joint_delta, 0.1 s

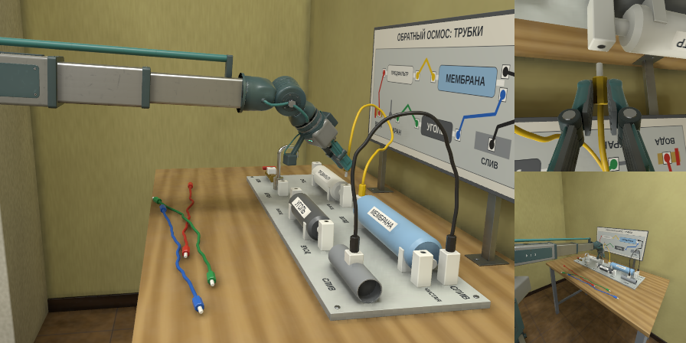R joints 44 86 150 167 17 -43 -24, 749 -615 964, 63 -33 -70, 47 88 0, 13. Torso joints 688. Base. Camera -339 -1092 1209, 81 54 -22, 55 -83 1

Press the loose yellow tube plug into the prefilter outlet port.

R499484500500524537474487 B500500500
